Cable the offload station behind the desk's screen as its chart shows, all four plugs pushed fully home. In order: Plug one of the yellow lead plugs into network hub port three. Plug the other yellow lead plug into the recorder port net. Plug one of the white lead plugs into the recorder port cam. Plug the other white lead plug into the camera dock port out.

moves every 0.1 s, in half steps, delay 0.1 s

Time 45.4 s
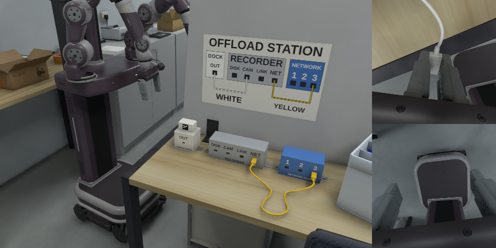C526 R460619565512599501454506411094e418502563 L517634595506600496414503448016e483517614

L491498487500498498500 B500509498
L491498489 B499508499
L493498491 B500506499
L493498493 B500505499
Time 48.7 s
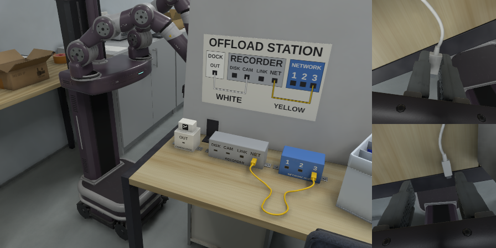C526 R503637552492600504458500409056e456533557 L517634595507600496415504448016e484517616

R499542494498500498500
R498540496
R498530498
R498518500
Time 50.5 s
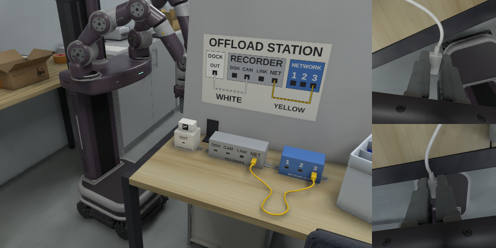C526 R496638559501600503458503409012e451527561 L510627596509599494415505448016e476510619

R411422521496504477500 L433452491494512495500
R408424513498510480500 L431454489494516495500
R407426500503530486500 L429454487494518495500
R408432490509548493500 L429458487492518495500
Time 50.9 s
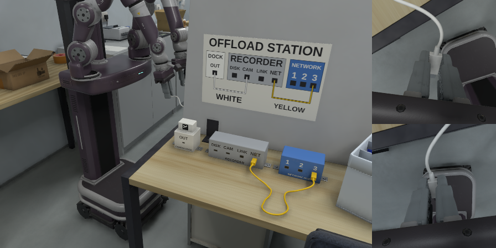C526 R479621564519598500456508410012e429507565 L496617595513599490411507456016e462501624

R414440479511562495500 L429460483492520495500
R419448469513568495500 L430460481492520497500
R432462459510560497500 L438466477492518497500
R446474454506546499500 L450474477492516497500
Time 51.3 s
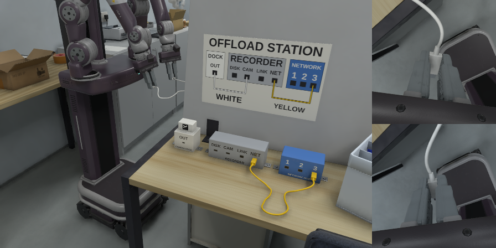C526 R459608560526597499422520440012e406497565 L480607591515597482405509469016e449495631

R464486456500528500500 L466484478494512499500
R478494463498516500500 L478490482496508500500
R488498477 L487496489
hold
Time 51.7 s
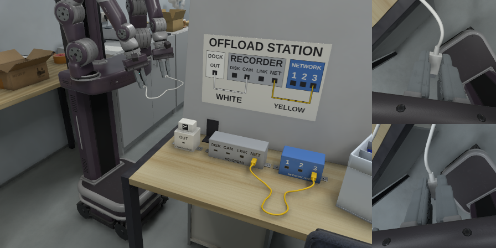C526 R452605552526596495413521456012e396495564 L474604587515596477403510476016e443493635

hold
hold
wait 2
R502498500 L502500500
hold
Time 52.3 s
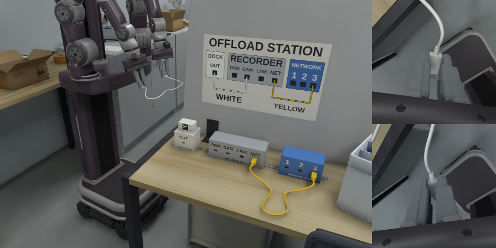C526 R452605552526597495413521456012e396495564 L473605587515596477403509476016e443493635

hold
R500500502 L500500500
hold
hold
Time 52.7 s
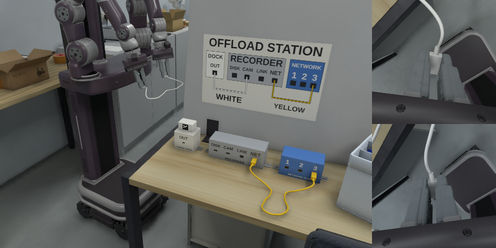C526 R452605552526596495413521456012e396495564 L474605587515596477403509476016e443493634

B501498500
B504492498
B509484496
R499500494500500500500 B515475493
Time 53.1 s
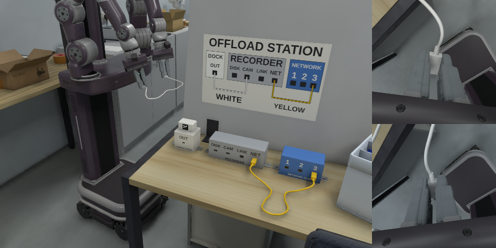C526 R452605551526596495413521456012e396495562 L474605586515596477403509476016e443493633

B520466491
B524458490
R500500496 B527452488
B530446486
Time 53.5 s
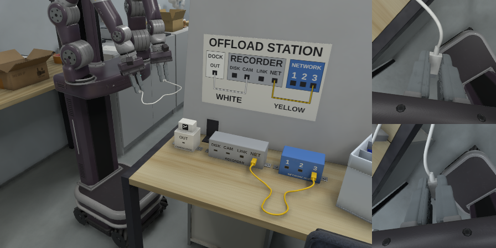C526 R450605534525597494412521458012e394495547 L473605569514596477403509479016e443493617

B532442485
B534439485
B535438485
B535437484
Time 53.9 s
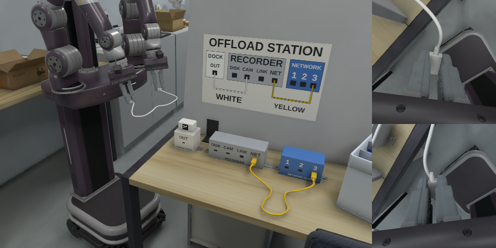C526 R446605505525596493410521462012e391495521 L470605539513596476402509483016e442493588

B534438484
B533441485
B531446487
B528451488
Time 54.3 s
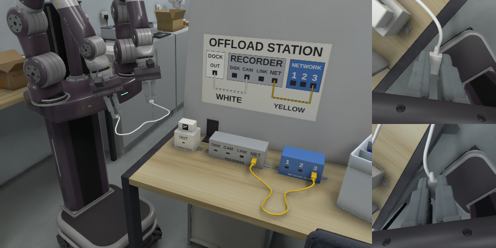C526 R440605473525597492408521466012e385495492 L465605506512596476401509487016e440493556

B524458489
B520464491
B515472493
B511481495
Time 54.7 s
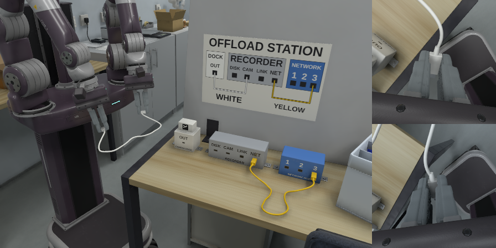C526 R435605451525597491407521469012e381495471 L461605482511596476401509490016e438493534

B506490497
hold
hold
hold
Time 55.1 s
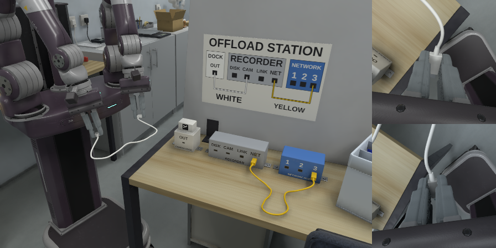C526 R433605444524597491407521470012e379495465 L459605476511596475401509491016e437493528

L498498500500502500500
hold
L500500500
hold
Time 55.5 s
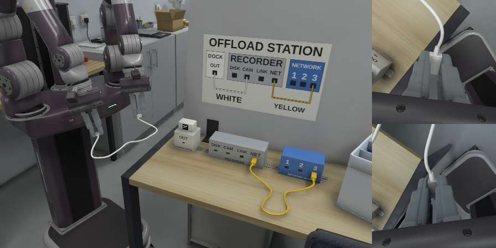C526 R433605445525597491407521470012e379495465 L459605476511596475401509492016e437493528

hold
hold
R502500500 L504500500
R518504498500502500500 L526500499500500498500
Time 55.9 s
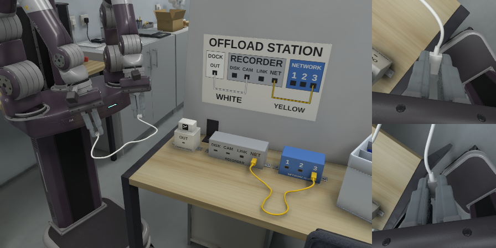C526 R433605445525597491407521470012e379495465 L459605476511596475401509492016e437493528

R538510498502506500500 L553504495503500494500
R558522504508514501500 L581514490505504492500
R571534511512524501500 L604522485507510491500
R579542518512532501500 L615534478507516489500
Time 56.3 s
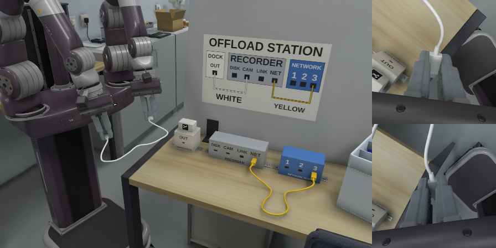C526 R442609445523597492405521477012e388496463 L472607475513596477401512495016e441495523

R580544524512536501500 L617542476507520489500
R579546528512536501500 L613550474507522489500
R577548532512536501500 L612554471509524489500
R575548536512536501500 L608558471513526495500
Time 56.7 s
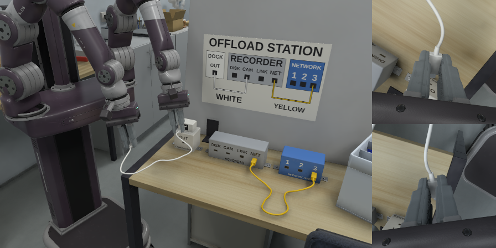C526 R459618449519598495402519503012e406504461 L495616469516597481402518510016e457503511

R574548538510536501500 L605560473516526500500
R572548542510536501500 L601562474521526506500
R570546543510534501500 L599562480525526511500
R560538544508528499500 L586556489523524512500
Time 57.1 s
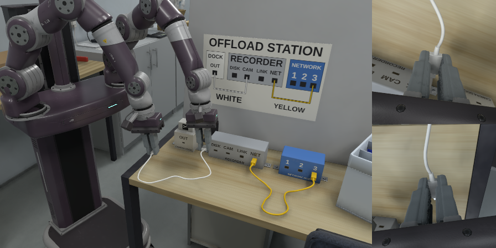C526 R475629457516599498406516530012e422514463 L517629462510599492405512530016e474519501

R546530541506518499500 L568546499519518510500
R528518537 L547532511515510506500
R517510528502504498500 L530522519510502503500
R506502517 L515510514504500500500
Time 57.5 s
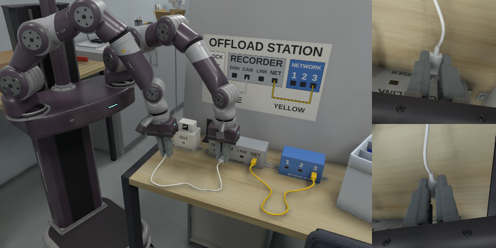C526 R484635465516599499410515540012e431523467 L530638463502600504409500541016e486537495

R501500506
hold
hold
hold
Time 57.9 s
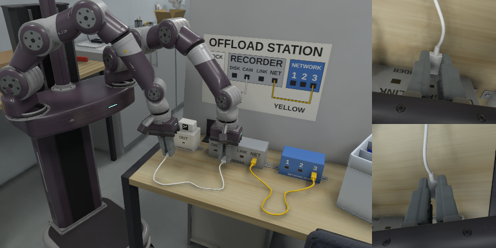C526 R485635466517599499410515541012e432524468 L532639464502600505409500541016e488539495

hold
R496498500 L496496500
hold
R496496498 L496496500
hold
R498498500
